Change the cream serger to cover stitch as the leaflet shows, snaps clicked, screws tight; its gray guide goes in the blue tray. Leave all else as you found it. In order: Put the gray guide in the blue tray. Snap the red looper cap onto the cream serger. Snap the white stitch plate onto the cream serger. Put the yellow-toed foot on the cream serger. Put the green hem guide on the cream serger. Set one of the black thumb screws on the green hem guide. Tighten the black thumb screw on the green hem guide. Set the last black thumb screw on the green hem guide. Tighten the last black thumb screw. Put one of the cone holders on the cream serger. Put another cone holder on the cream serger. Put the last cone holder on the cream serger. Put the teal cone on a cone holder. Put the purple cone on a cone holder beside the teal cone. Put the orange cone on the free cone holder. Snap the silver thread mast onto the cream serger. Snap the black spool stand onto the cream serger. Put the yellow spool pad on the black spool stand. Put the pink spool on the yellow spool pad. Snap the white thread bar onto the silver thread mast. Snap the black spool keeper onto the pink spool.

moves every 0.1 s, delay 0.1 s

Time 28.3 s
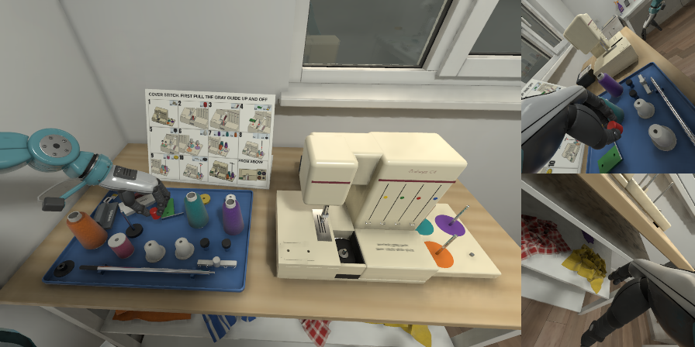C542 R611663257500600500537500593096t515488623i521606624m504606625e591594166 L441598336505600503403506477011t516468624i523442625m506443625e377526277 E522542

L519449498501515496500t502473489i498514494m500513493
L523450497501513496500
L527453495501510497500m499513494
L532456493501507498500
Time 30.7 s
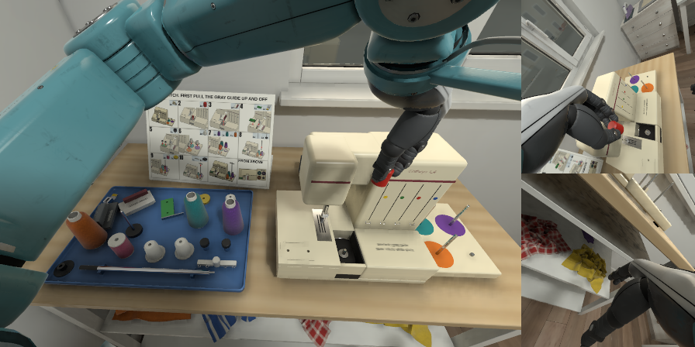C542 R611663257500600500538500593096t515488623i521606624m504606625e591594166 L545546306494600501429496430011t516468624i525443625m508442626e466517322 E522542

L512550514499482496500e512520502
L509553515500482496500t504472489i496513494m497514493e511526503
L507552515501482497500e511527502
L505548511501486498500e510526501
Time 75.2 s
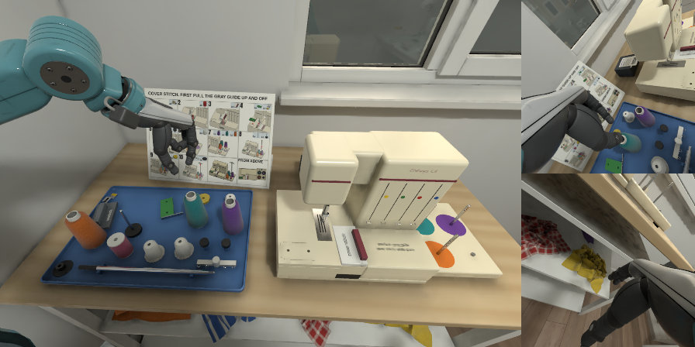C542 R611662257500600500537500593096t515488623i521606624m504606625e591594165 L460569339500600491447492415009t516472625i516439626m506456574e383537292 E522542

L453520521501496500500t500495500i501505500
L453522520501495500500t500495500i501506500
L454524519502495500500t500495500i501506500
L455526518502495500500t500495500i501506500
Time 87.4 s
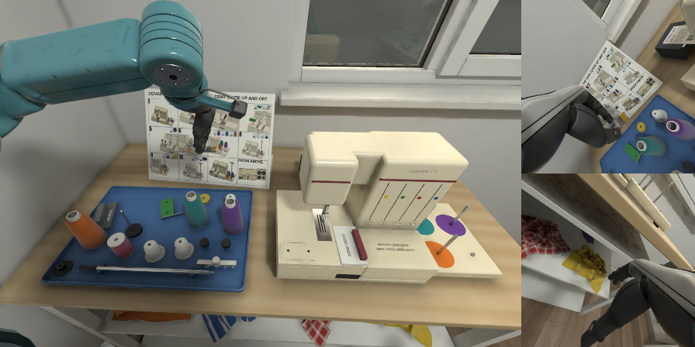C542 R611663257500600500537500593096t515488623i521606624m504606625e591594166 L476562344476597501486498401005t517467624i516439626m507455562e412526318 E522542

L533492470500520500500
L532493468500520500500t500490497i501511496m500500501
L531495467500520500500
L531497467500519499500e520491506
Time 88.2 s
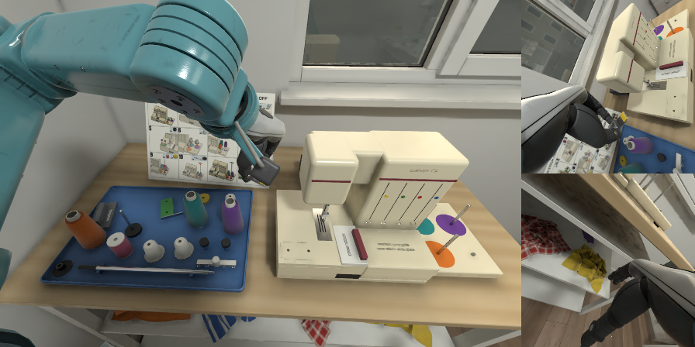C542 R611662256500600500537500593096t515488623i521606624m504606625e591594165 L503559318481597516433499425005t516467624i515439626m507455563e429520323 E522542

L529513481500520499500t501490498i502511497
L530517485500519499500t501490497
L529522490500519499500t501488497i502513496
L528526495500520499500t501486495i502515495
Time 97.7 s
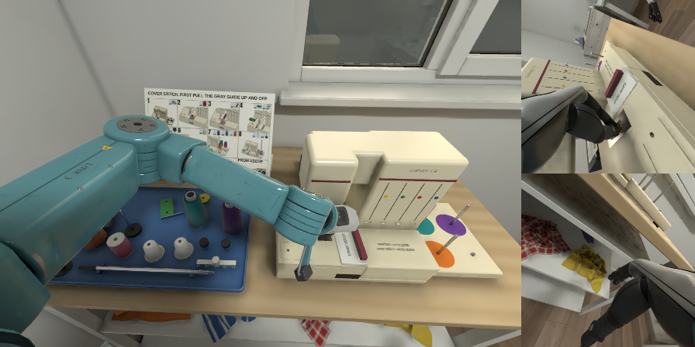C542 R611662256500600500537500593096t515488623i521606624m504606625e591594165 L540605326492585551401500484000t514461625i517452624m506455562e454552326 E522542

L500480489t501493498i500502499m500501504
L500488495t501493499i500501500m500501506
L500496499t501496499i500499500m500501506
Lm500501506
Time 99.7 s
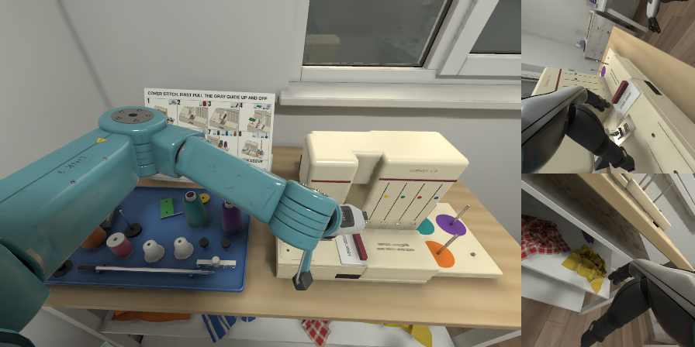C542 R611662256500600500537500593096t515488623i521606624m504606625e591594165 L537597320493586551401500486091t515507624i524402627m507401625e452548327 E522542

L452483494492512500500t499488500i500507499m500512500e434484495
L449485500491509500500t500488500i500509499m500512500e428485488
L448488506490507501500t500488500i500510500m500511500
L449491513490504501500t500496500i500510500m500505500
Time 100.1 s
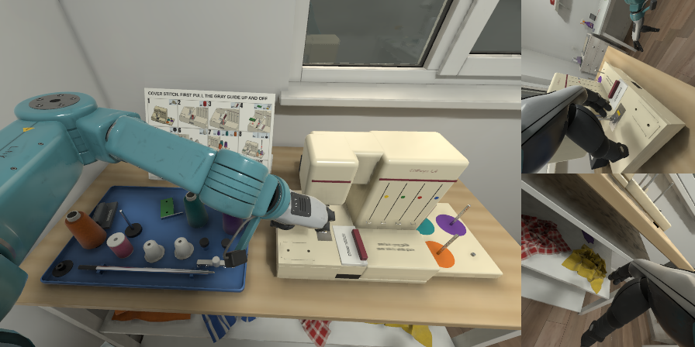C542 R611662256500600500537500593096t515488623i521606624m504606625e591594165 L519590317501591542400500502063t515492624i524412626m507415625e427541325 E522542

L450494519491501501500t500497500i500505500m500504500
L451498524491498501500t500497500i500504500
L453500527491496501500i500501500m500503500
L455502530492495501500t500501500i500501500m500501500
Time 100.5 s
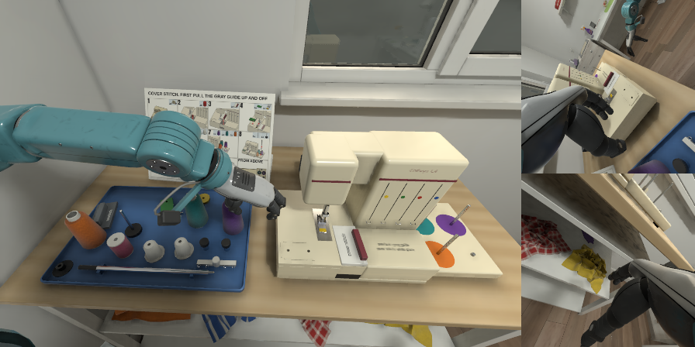C542 R611662257500600500537500593096t515488623i521606624m504606625e591594165 L495588326501596528400499504048t515485625i524421625m507422625e397539309 E522542

L457504533492493501500t500499500i500501500m500501500
L458506535492492501500m500499500
L459508536492491501500
L460509536493490501500
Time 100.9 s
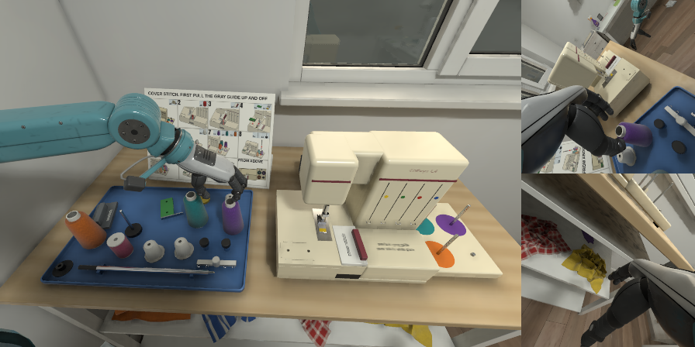C542 R611662256500600500537500593096t515488623i521606624m504606625e591594165 L476590339498599516400499494047t515484624i524422625m507423625e389540300 E522542

L461510536493490501500
L460512534493490500500
L459514533494490499500e498498498
L458517530495491499500e500500500
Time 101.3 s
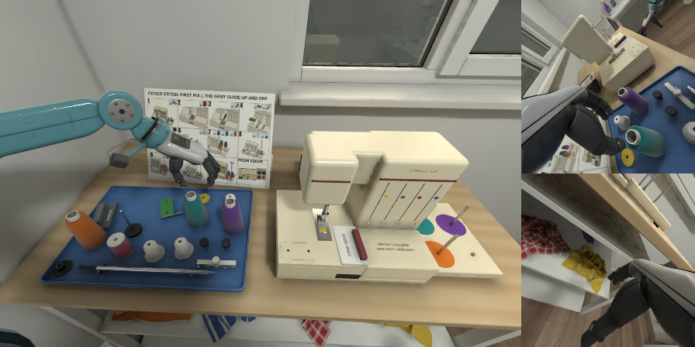C542 R611662256500600500537500593096t515488623i521606624m504606625e591594165 L461594352496600506402498482046t515484624i524423625m507422625e387541299 E522542

L459521526495491499500
L459528520496492499500
L461532511498493499500
L467536499500496499500
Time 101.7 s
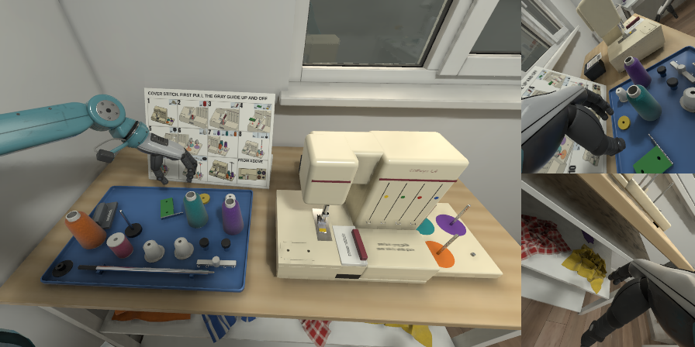C542 R611662256500600500537500593096t515488623i521606624m504606625e591594165 L442605363499600498405498468046t515484624i524423625m507422625e386543297 E522542

L476536490501498499500
L486529486502500499500
L493519488502500500500
L498509493
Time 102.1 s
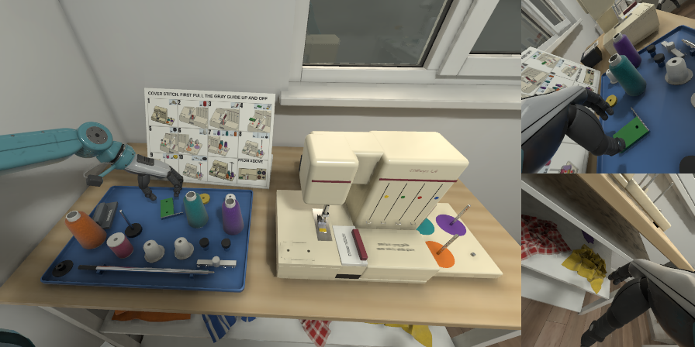C542 R611662256500600500537500593096t515488623i521606624m504606625e591594165 L433617360500600499406500466046t515484624i524423625m507422625e384544294 E522542

L500503498
hold
hold
L500508500500501500500
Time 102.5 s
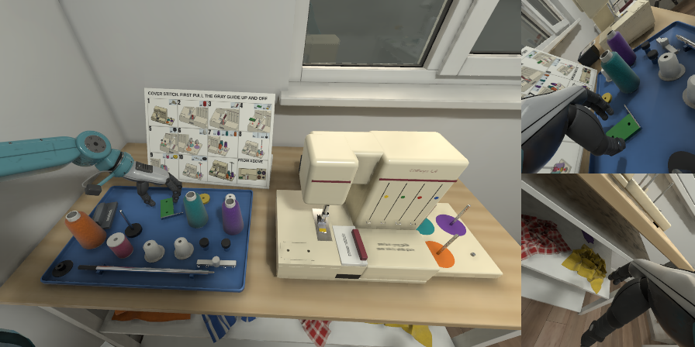C542 R611662256500600500537500593096t515488623i521606624m504606625e591594165 L433620359500600500406500466046t515484624i524423625m507422625e383544293 E522542

L500515499
L500517499500501500500
L500514500
L500509500
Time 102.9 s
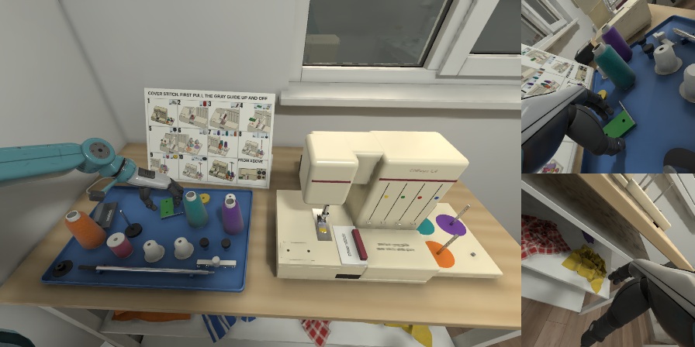C542 R611662256500600500537500593096t515488623i521606624m504606625e591594165 L433626358500600500406500467046t515484624i524423625m507422625e385546295 E522542

hold
hold
Lt500497500i500503500m500503500
Lt500495500i500505500m500505500
Li500505500m500505500
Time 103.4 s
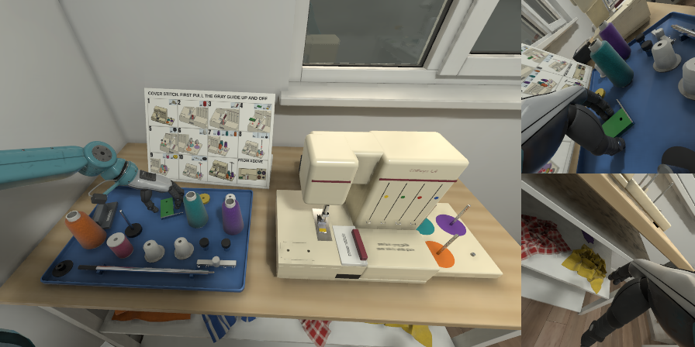C542 R611662257500600500537500593096t515488623i521606624m504606625e591594165 L433627358500600500406500467044t515483625i524424625m507424625e385546295 E522542

Lt500495500i500505500m500505500
Lt500496500i500505500m500505500
Lt500496500i500505500m500505500
Lt500499500i500501500m500501500
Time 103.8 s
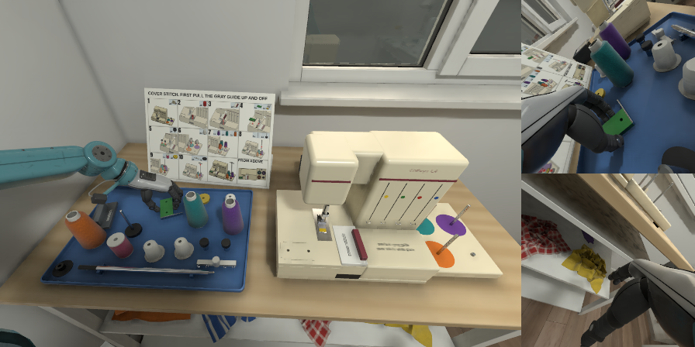C542 R611662256500600500537500593096t515488623i521606624m504606625e591594165 L433627358500600500406500467034t515478625i524430626m507429626e385546295 E522542

Lt500495499i500502499m500501499
Lt500490498i500503499m500503499
Lt501488497i500505498m500505498
Lt501490498i499505499
Lt501489498i499506499m499506498
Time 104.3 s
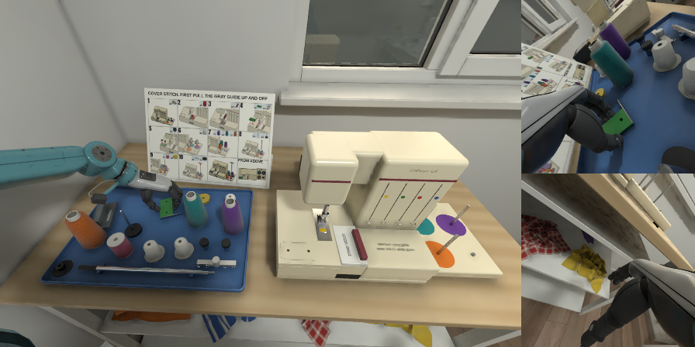C542 R611662256500600500537500593096t515488623i521606624m504606625e591594165 L433627358500600500406500467032t515477624i524430625m507430625e385546295 E522542

hold
hold
L502487501
L505473503500498500500
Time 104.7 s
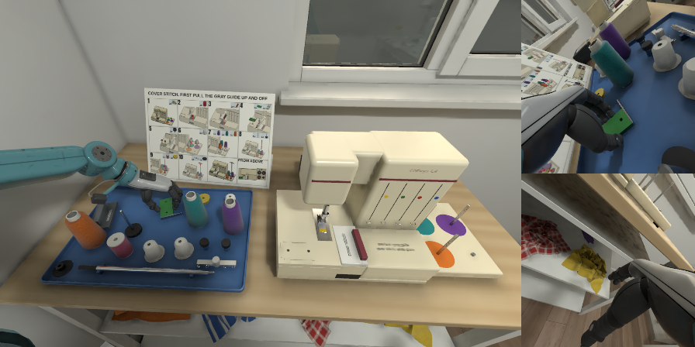C542 R611662256500600500537500593096t515488623i521606624m504606625e591594165 L433627358500600500406500467032t515477624i524430625m506430625e385546295 E522542

L513463508499495501500
L522459513498492501500
L527456517498490501500
L529456517498489501500e510490515
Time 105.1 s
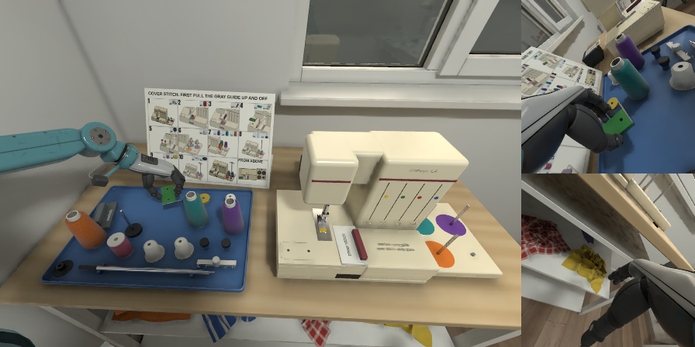C542 R611662256500600500537500593096t515488623i521606624m504606625e591594165 L439610362499600498409498459032t515477624i524430625m506430625e385543296 E522542

L532457511498487502500
L536459503498486502500
L539466489497485502500
L539473477497485503500
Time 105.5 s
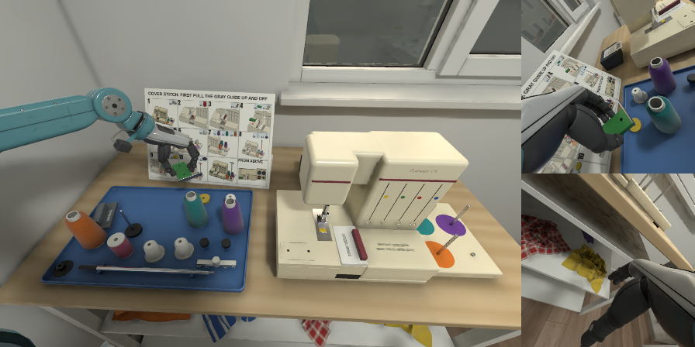C542 R611662257500600500537500593096t515488623i521606624m504606625e591594165 L453593366497600495418494442032t515477624i524430625m506430625e389539301 E522542

L538480467498485503500
L536487461498485503500
L534494457498487503500
L532498455498488502500e513493512
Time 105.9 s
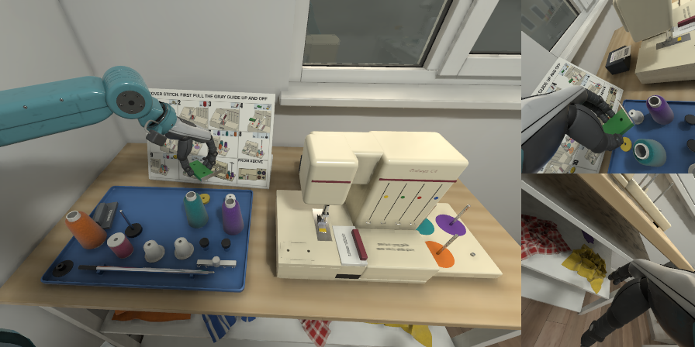C542 R611662257500600500537500593096t515488623i521606624m504606625e591594165 L469585351493599491433489427032t515477624i524430625m506430625e392537304 E522542

L532500455498487502500
L533502455498487502500
L536505457499486501500
L538507461500486500500
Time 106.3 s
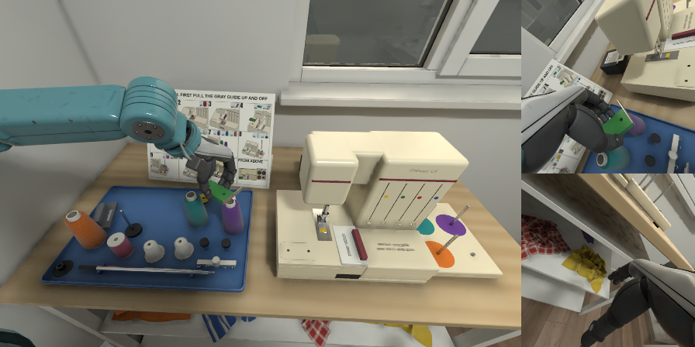C542 R611662257500600500537500593096t515488623i521606624m504606625e591594165 L483586332492599488448486416032t515477624i524430625m506430625e403534313 E522542

L541509465500485500500e558494532
L544513469501484499500e568496530
L546517477504483498500
L548521484506483498500
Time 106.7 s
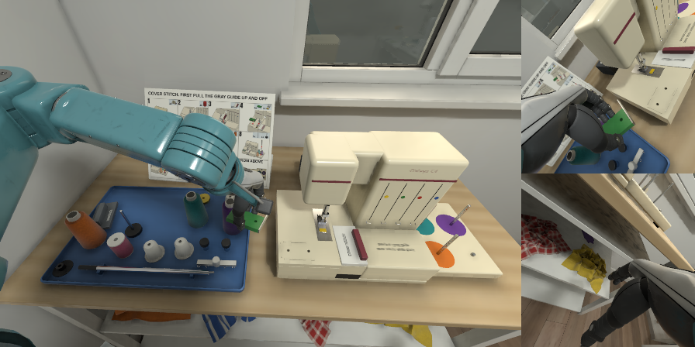C542 R611662257500600500537500593096t515488623i521606624m504606625e591594165 L501590317495599489468488406032t515477624i524430625m506430625e430533326 E522542

L548522489507483498500
L545522491507484497500e570510500
L533521494505489498500e553502495
L520519497503493499500e532502495
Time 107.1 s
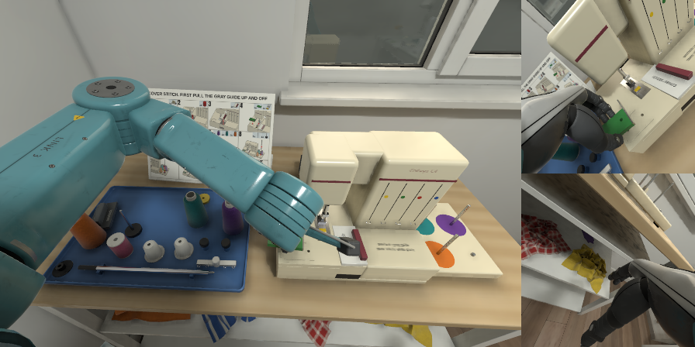C542 R611662256500600500537500593096t515488623i521606624m504606625e591594165 L518599313499600497489497401032t515477624i524430625m506430625e454538327 E522542

L508512499502497499500
L502504499
hold
hold
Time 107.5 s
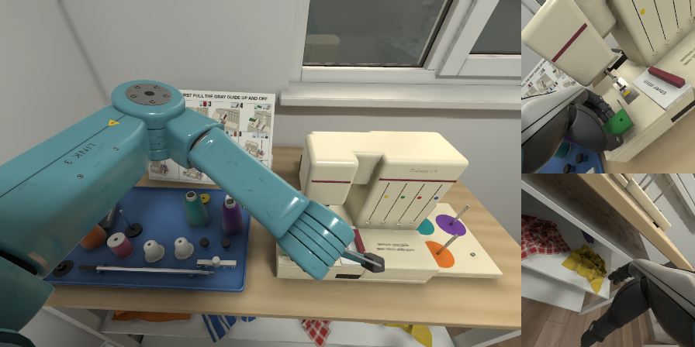C542 R611662257500600500537500593096t515488623i521606624m504606625e591594165 L524604313500600500495500400032t515477624i524430625m506430625e463539326 E522542

L500503501499499499500
L501505502498498498500
L501504502498499499500
hold
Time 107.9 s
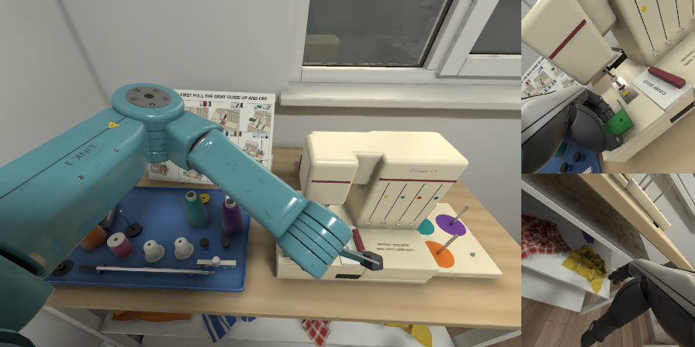C542 R611662257500600500537500593096t515488623i521606624m504606625e591594165 L524605313502600498497498400032t515477624i524430625m506430625e462540326 E522542

hold
Lt500492498i500505499m500504499
Lt500497500i500502500m500501500
Lt500501500i500499500m500499500
Lt500501500i500498500m500499500
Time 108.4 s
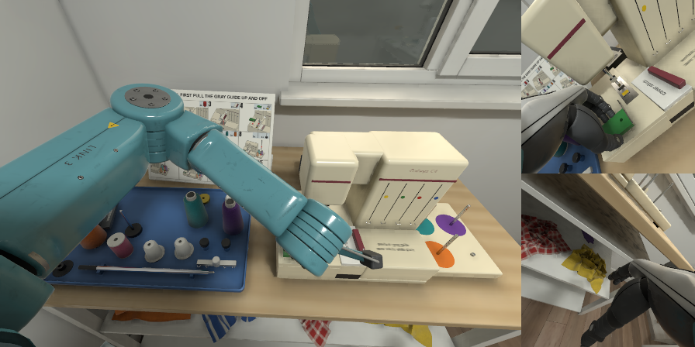C542 R611662257500600500537500593096t515488623i521606624m504606625e591594165 L524605313502600498496498400033t515478625i524430626m506430625e462540326 E522542

Lt500501500i500498500m500498500
Lt500502500i500497500m500497500
Lt500504500i500496500m500496500
hold
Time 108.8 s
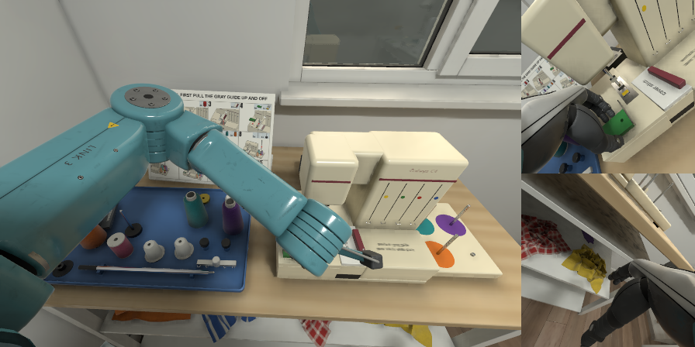C542 R611662257500600500537500593096t515488623i521606624m504606625e591594165 L524605313502600498496498400038t515480625i524427626m506427625e462540326 E522542

Lt500502500
hold
hold
L500500498
L500499496
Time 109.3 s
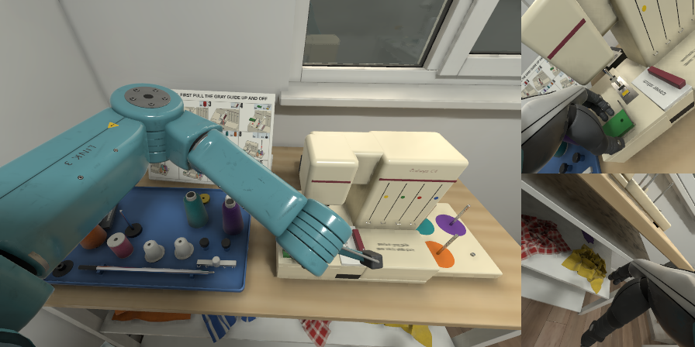C542 R611662257500600500537500593096t515488623i521606624m504606625e591594165 L524605313502600498496498400043t515482625i524425626m506425625e462540326 E522542

L500499496
L500500496
L499500497
L499500499
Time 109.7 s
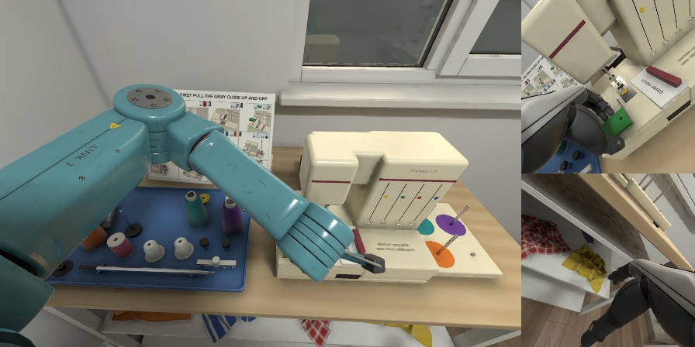C542 R611662257500600500537500593096t515488623i521606624m504606625e591594165 L524605312502600498496498400043t515482625i524424626m506424625e463540326 E522542

L499500500
L499500500
L499500502
L499500503
L500500503
